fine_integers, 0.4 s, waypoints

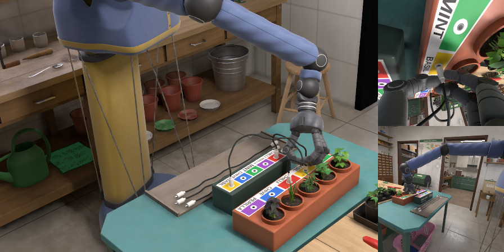R 964 -377 882, 22 -62 -75, 97 6 24, 0, tips 0 -13 158, 15 14 159, -15 -2 155. Base. Camera 1501 -1843 1878, -49 73 -47, 85 52 -7
96408,-37674,88237,17530,17193,-3882,0,0,-1289,15775,1517,1371,15938,-1517,-155,15526,0,0,0

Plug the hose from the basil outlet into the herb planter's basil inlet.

96260,-37586,87634,17511,17223,-3911,0,0,532,14609,1517,-975,14549,-1517,-936,14940,-3,-1,1
